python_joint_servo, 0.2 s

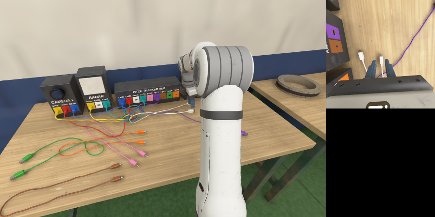R joints 10 26 89 -12 64 84, 615 -142 57, 0 -20 -98, -100 -2 0, 25. Torso joints 335. Base. Head -12 38. Camera 8 132 530, 77 -16 -61, -20 -98 0
arm.servo_j([0.176, 0.458, 1.545, -0.217, 1.108, 1.469])
arm.gripper.move(0.025)
torso.move(0.335)
base.move(0.000, 0.000, 0.000)
head.move(-0.202, 0.659)

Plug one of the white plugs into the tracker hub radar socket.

arm.servo_j([0.177, 0.462, 1.555, -0.222, 1.093, 1.472])
base.move(0.000, 0.000, -0.001)
head.move(-0.201, 0.659)
